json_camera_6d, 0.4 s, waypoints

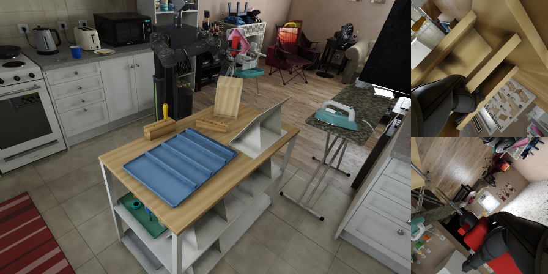R 227 -574 1544, 90 33 -28, 41 -41 82, 30, tips 12 -1 106, 22 45 100, 4 38 100, -12 39 99, -24 48 90. L 221 -305 1714, 89 32 -33, 46 -57 68, 0, tips 16 -64 75, 20 -49 101, 5 -30 74, -9 -20 59, -24 -89 85. Base. Camera 1646, 7 -82 -57
{"right": {"position": [0.227, -0.574, 1.544], "rotation": [-0.158, 0.849, 0.504, 0.406, -0.409, 0.817], "gripper": 0.030, "thumb": [0.012, -0.001, 0.106], "index": [0.022, 0.045, 0.100], "middle": [0.004, 0.038, 0.100], "ring": [-0.012, 0.039, 0.099], "little": [-0.024, 0.048, 0.090]}, "left": {"position": [0.221, -0.305, 1.714], "rotation": [-0.031, 0.755, 0.655, 0.461, -0.571, 0.680], "gripper": 0.000, "thumb": [0.016, -0.064, 0.075], "index": [0.020, -0.049, 0.101], "middle": [0.005, -0.030, 0.074], "ring": [-0.009, -0.020, 0.059], "little": [-0.024, -0.089, 0.085]}, "base": [0.000, 0.000, 0.000]}

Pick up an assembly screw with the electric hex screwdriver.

{"right": {"position": [0.225, -0.567, 1.550], "rotation": [-0.166, 0.850, 0.499, 0.405, -0.403, 0.821], "gripper": 0.015, "thumb": [0.010, 0.023, 0.108], "index": [0.016, 0.032, 0.093], "middle": [0.005, 0.031, 0.095], "ring": [-0.009, 0.032, 0.093], "little": [-0.020, 0.042, 0.087]}, "left": {"position": [0.221, -0.305, 1.714], "rotation": [-0.033, 0.774, 0.632, 0.459, -0.550, 0.697], "gripper": 0.000, "thumb": [0.024, -0.076, 0.051], "index": [0.017, -0.036, 0.096], "middle": [0.005, -0.025, 0.064], "ring": [-0.010, -0.018, 0.053], "little": [-0.024, -0.089, 0.085]}, "base": [0.000, 0.000, 0.000]}
